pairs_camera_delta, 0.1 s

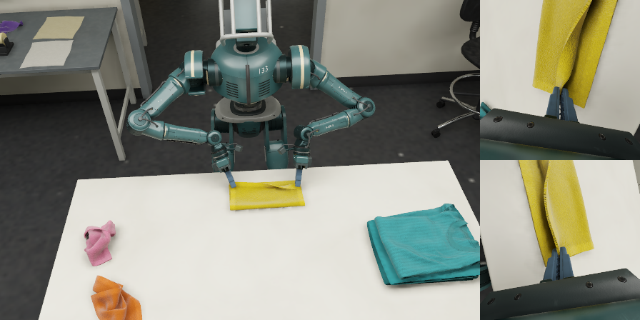R -29 100 1940, 38 91 17, 0 18 -98, 3. L 236 96 1931, -9 98 18, -1 -18 98, 4. Base. Camera 2281, -4 -70 -71

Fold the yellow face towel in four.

R: position x=+0 y=-1 z=+0 rotation rx=+0.0 ry=-0.4 rz=+0.4 grip=+15 | L: position x=+0 y=-1 z=-1 grip=+10
